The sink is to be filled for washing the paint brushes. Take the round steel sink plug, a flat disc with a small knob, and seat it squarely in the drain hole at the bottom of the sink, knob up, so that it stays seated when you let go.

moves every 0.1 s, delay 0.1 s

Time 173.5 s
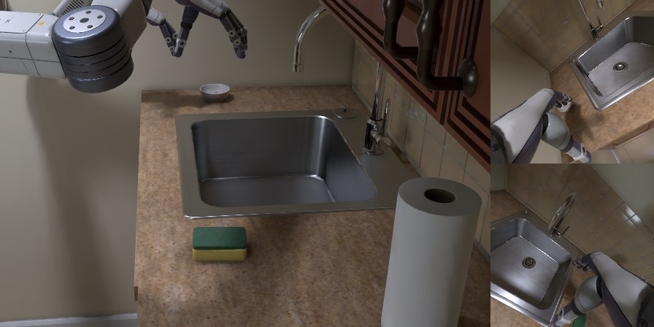C527 R485597557500600500599500514096t515488623i521606624m504606625r487607622l472604602e449572474 L443629662500600500401500486096t515512623i521394624m504394625r487393622l472396602e359634676

hold
B500500497
B500500488
B500500476
B501500464
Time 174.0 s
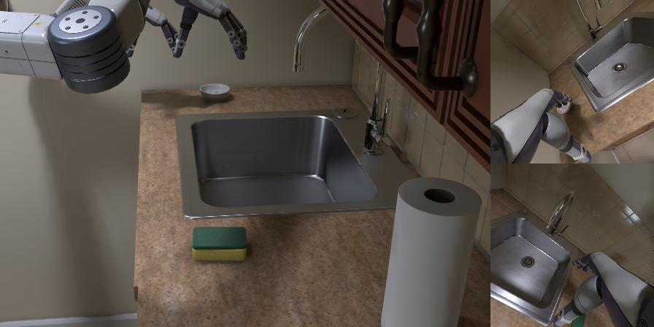C527 R485597556500600500599500513096t515488623i521606624m504606625r487607622l472604602e448572473 L444629661500600500401500487096t515512623i521394624m504394625r487393622l472396602e360634676

B501500453
B501500442
B501500434
B502500426
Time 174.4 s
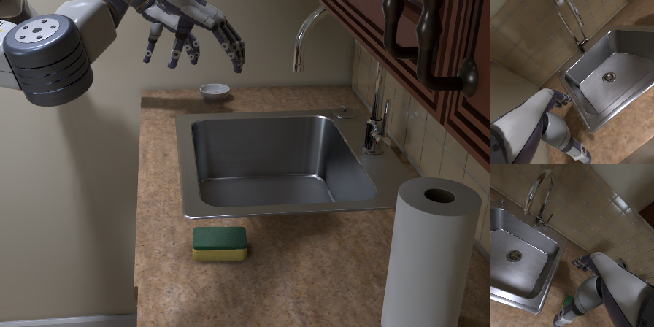C527 R484597538500600500600500500096t515488623i521606624m504606625r487607622l472604602e437572461 L457629647500600500400500500096t515512623i521394624m504394625r487393622l472396602e375634673

B502500423
B501501419
B501501417
B501500418
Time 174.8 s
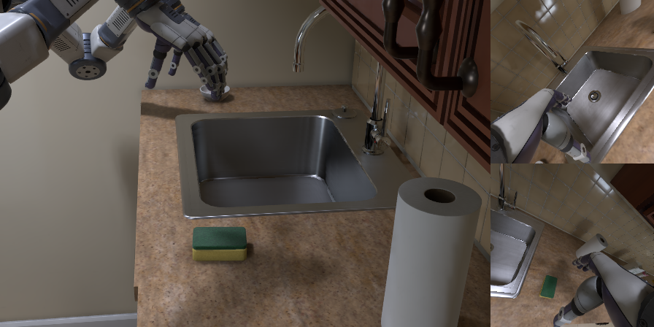C527 R476597504500600500597500476096t515488623i521606624m504606625r487607622l472604602e414572443 L476629617500600500403500525096t515512623i521394624m504394625r487393622l472396602e401634664

B502500420
B501501426
B501501432
B501500439
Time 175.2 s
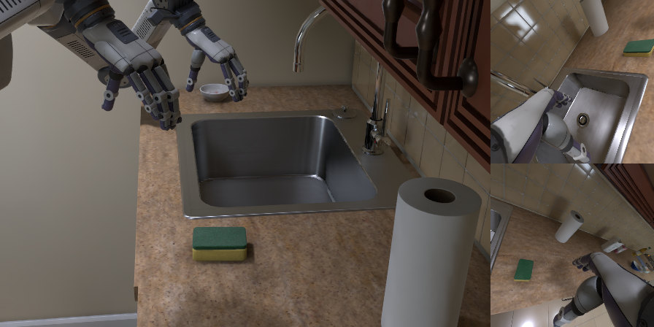C527 R462597476500600500589500455096t515488623i521606624m504606625r487607622l472604602e387572430 L487629586500600501411499546096t515512623i521394624m504394625r487393622l472396602e424634649

B501500449
B501501459
B500501472
B500500484
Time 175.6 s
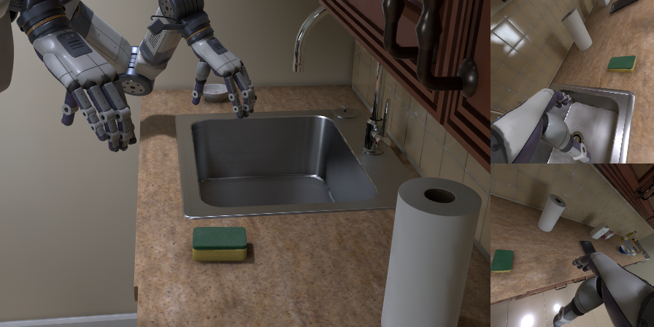C527 R450597461500600500582500443096t515488623i521606624m504606625r487607622l472604602e368572425 L489629566500600500418500557096t515512623i521394624m504394625r487393622l472396602e437634636

hold
hold
hold
hold
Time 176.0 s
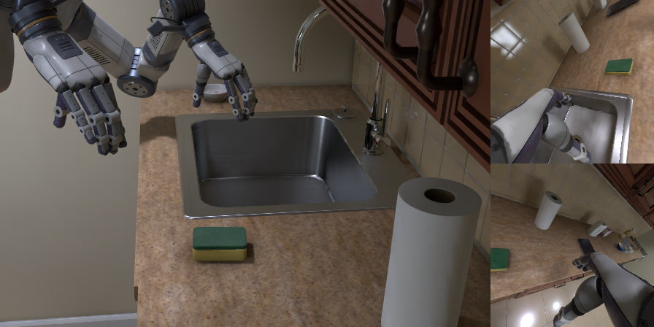C527 R448597460500600500581500441096t515488623i521606624m504606625r487607622l472604602e364572425 L490629564500600500419500559096t515512623i521394624m504394625r487393622l472396602e439634633

hold
L505504508500499500500t500496501i500504501m500505500r500505500l500503502
L510509518500498499500t500489501i500512501m500512500r500512500l500509505
L517514529500496499500t500489501i500514501m500512500r500512500
L522517537500494498500t500488500i500511500m500512500r500512500l501509504
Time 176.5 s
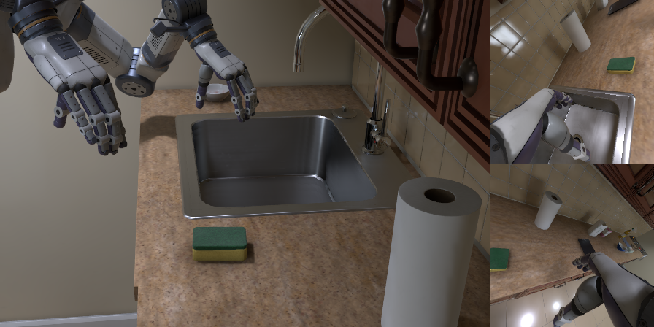C527 R448597459500600500581500441096t515488623i521606624m504606625r487607622l472604602e365572425 L491631567500600500418500558092t515507624i521401626m504400625r488399622l472399604e437634635

L527519544500492498500t500488500i500511500m500512500r500512500l501510503
L530520548500490498500t500488500i500511500m500512500r500512500l500510502
L532519549499488497500t500488500i500511500m500512500r500512500l500513501
L534518549500487496500t500489500i500512500m500512500r500512500l500512500
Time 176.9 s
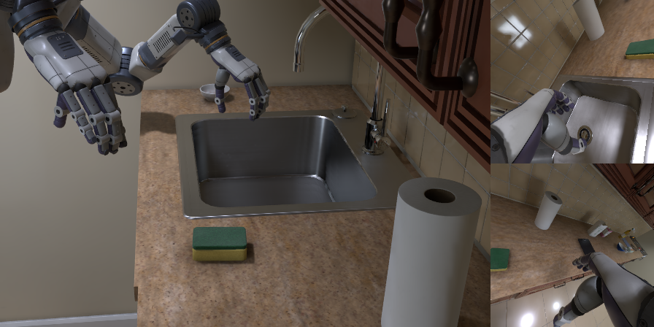C527 R448597460500600500581500441096t515488623i521606624m504606625r487607622l472604602e364572425 L501637583502600500413502550060t515491624i521417626m504416625r488416622l473413609e429636640

L535516550500486496500t500490500i500505500m500505500r500505500l500509500
L535515549500485496500t500498500i500505500m500505500r500505500l500504500
L536514549500483495500t500497500
L537513549500483495500t500498499i500504499m500502499
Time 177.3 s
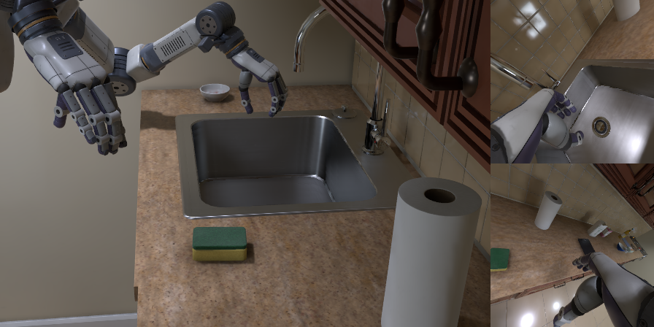C527 R448597460500600500581500441096t515488623i521606624m504606625r487607622l472604602e364572425 L514644602507600500406507533039t515480625i521427626m504426625r488426622l472425609e424637642

L538511548500482495500t501487497i500507498m500503499
L539510548499482495500t500497500i500502500m500501500
L539510547499481495500t500493499i500503500m500503500
L539509547500481494500t499505502i500496501m500499501
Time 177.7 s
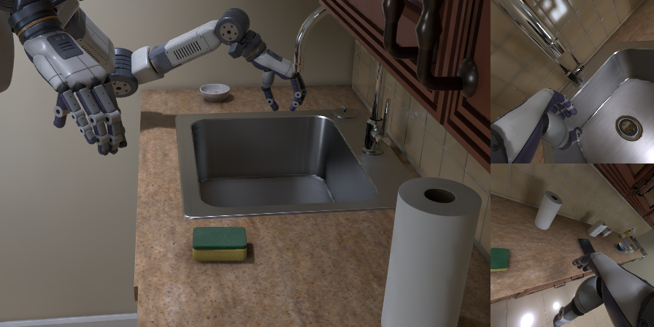C527 R448597460500600500581500441096t515488623i521606624m504606625r487607622l472604602e364572425 L526648618512599501402512513027t516473623i521433624m504429625r488428622l472426609e425637641

L540508547500481494500
L540507546500482495500t500505501
L541506546500483495500
L541506545500484495500
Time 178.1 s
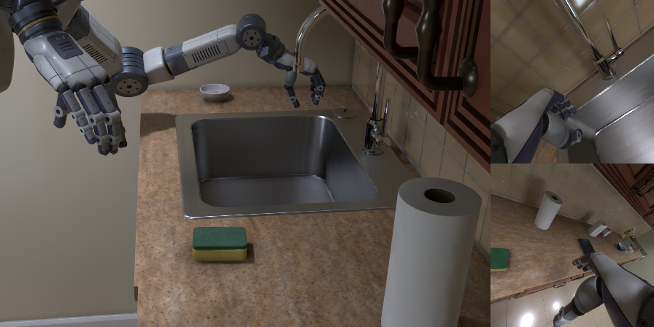C527 R448597460500600500581500441096t515488623i521606624m504606625r487607622l472604602e365572425 L543652639518598504403519486032t515477625i521429625m504429626r488428622l472426609e432635638

L537505540500487496500
L532503536500489497500
L526502528500492497500
L519501520501495498500
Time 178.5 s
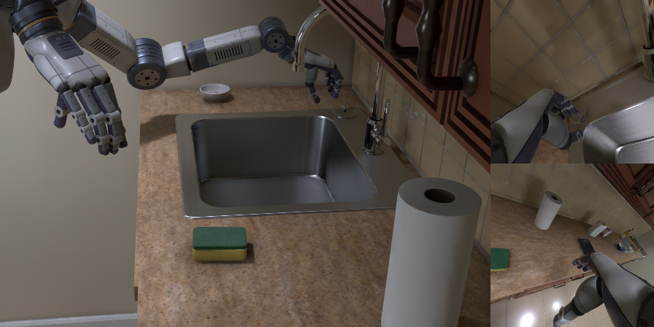C527 R448597460500600500581500441096t515488623i521606624m504606625r487607622l472604602e365572425 L557654656521597507408522469033t515477625i521429625m504429626r488428622l472426609e443628636

L511500510501497498500
hold
L501499500
L500499500500500500500
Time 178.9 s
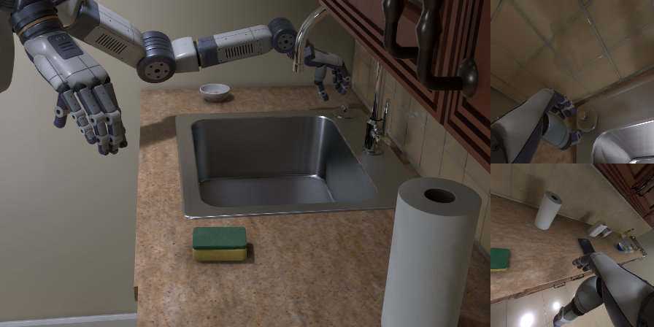C527 R448597460500600500581500441096t515488623i521606624m504606625r487607622l472604602e364572425 L562655661523597509410525464033t515477625i521429625m504429626r488428622l472426609e448625634

hold
L504501500t500498500i500502500m500502500r500502500l500502500
L510502501
L516506502500499500500t500499500l500502500
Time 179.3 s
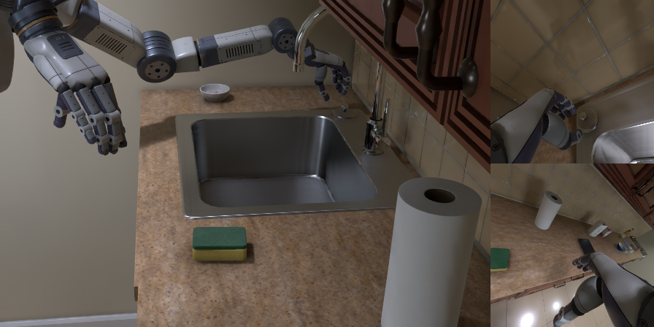C527 R448597460500600500581500441096t515488623i521606624m504606625r487607622l472604602e365572425 L563655661523597509410525465031t515476625i521430625m504430626r488429622l472427609e449624634

L520511503
L518516502500498500500
L512518501
L506517501500499499500
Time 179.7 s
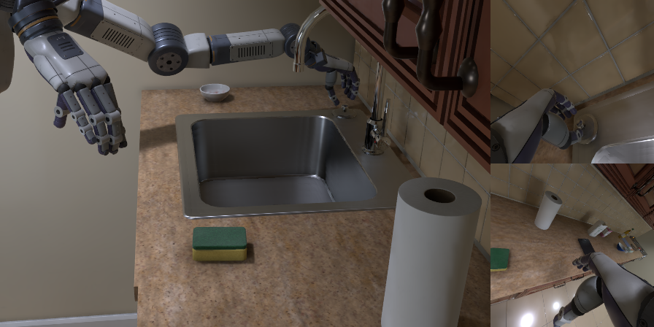C527 R448597460500600500581500441096t515488623i521606624m504606625r487607622l472604602e364572425 L570660662523597509410524463030t515476625i521431625m504431626r488430622l472428610e456618630

L502514500
L501509500
hold
hold
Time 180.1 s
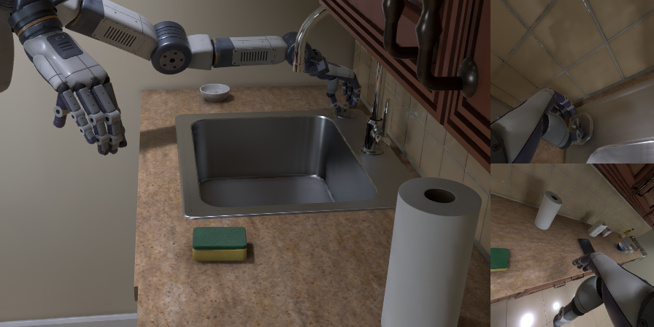C527 R448597460500600500581500441096t515488623i521606624m504606625r487607622l472604602e365572425 L571664663524597509411525462030t515476625i521431625m504431626r488430622l472428610e458617628

hold
Lt500495500i500505500m500506500r500505500l500505500
hold
Li500506500m500506500r500505500l500505500
Lt500494500i500506500m500506500r500505500l500506500
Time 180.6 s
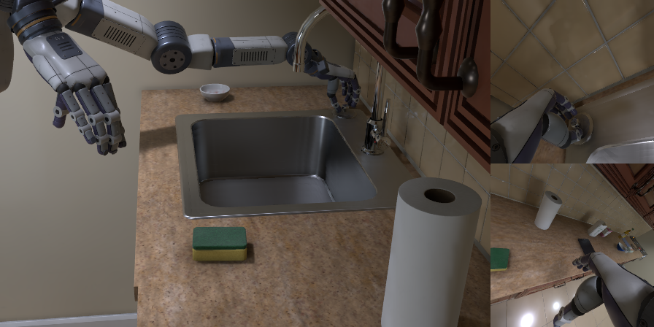C527 R448597460500600500581500441096t515488623i521606624m504606625r487607622l472604602e365572425 L571664662524597509411525462024t515473625i521435626m504435626r488434622l472432610e458617628

Li500506500m500506500r500505500l500506500
Lt500494500i500506500m500506500r500505500l500506500
Lt500497499i500502499m500501499r500506500l500507500
Lt501492497i500504498m500502498r500507500
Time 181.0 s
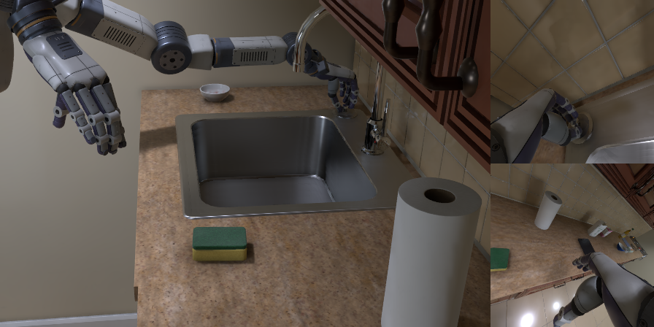C527 R448597460500600500581500441096t515488623i521606624m504606625r487607622l472604602e365572425 L571664662524597509411525462015t515471625i521440626m504441626r488440622l472439610e458617628

L500503501t501486496i500506498m500503498
Lt502483495i499509497m500504498
L500499501
L501493500t501486496
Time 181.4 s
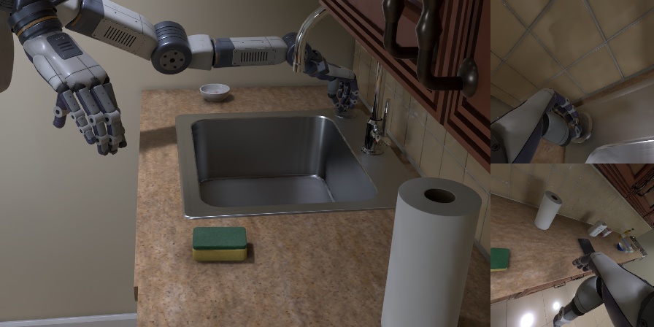C527 R448597460500600500581500441096t515488623i521606624m504606625r487607622l472604602e365572425 L571664662523597509411525462013t515469624i521440626m504441625r488447622l472444610e458617628

L501485500t501490498i500507498m500503499
L501478500
L499480500t501490497
Lm501503499
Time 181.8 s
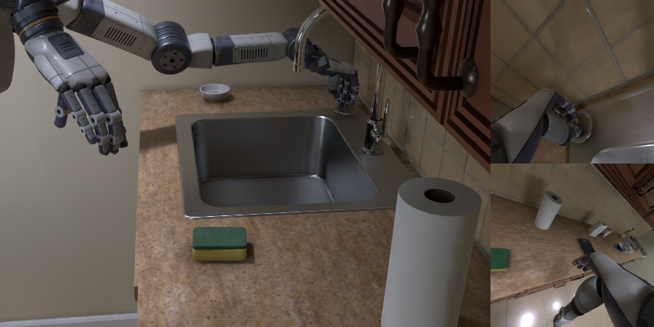C527 R448597460500600500581500441096t515488623i521606624m504606625r487607622l472604602e365572425 L571660663523597509411525462013t515469625i522440626m503441625r488447622l472444610e458617629

hold
hold
L501500501
hold
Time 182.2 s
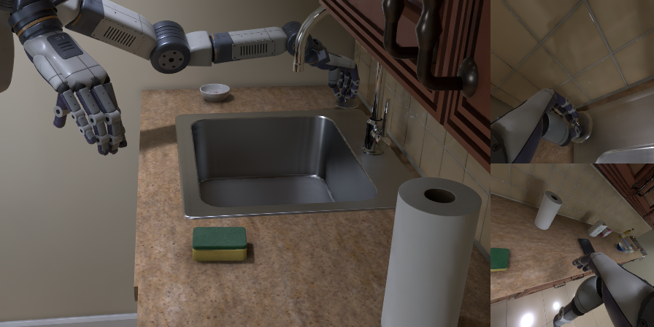C527 R448597460500600500581500441096t515488623i521606624m504606625r487607622l472604602e364572425 L571657662523597509411525462013t515469624i522440626m504441625r488447622l472444610e457617630

L497500496500501500500
L491501488500504500500
L483504478500508500500
L477505470500512500500
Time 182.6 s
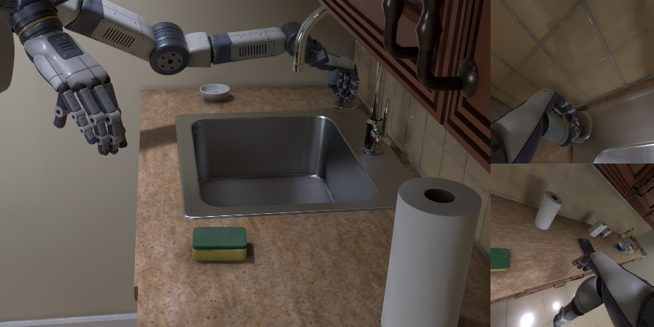C527 R448597460500600500581500441096t515488623i521606624m504606625r487607622l472604602e364572425 L570657661524597509410525464013t515469624i522440626m504441625r488447622l472444610e456619630

L472508465500516500500
L472509464499519500500t501488497i499509497m500504498
L473511466499520500500t501486496m500505498
L475512468499521500500i499510497
